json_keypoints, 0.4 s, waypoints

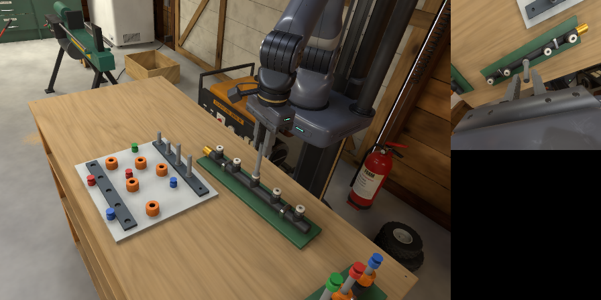R 476 200 159, -1 0 -100, -12 -99 0, 26. Base. Camera 928 588 577, -53 -60 -60, -79 60 10
{"arm": {"points": [476.4, 200.1, 278.6, 478.2, 222.7, 158.5, 472.9, 177.1, 158.6]}, "base": [0.0, 0.0, 0.000]}

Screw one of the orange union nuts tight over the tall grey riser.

{"arm": {"points": [501.3, 168.4, 310.0, 511.6, 199.8, 190.0, 502.1, 134.6, 190.3]}, "base": [0.0, 0.1, 0.000]}
